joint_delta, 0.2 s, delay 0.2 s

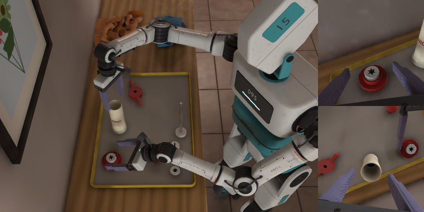R joints 92 50 -74 74 -93 107 -94, 535 -367 198, 0 0 -100, 88 48 0, 82. L joints 44 -9 -47 66 -154 43 0, 622 -208 68, 58 -65 -50, -75 -66 0, 106. Torso joints 379. Base. Camera 825 652 1410, -28 -57 -77, -88 48 -4

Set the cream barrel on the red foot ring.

R456513490521489451505500 L524488455403532418501500
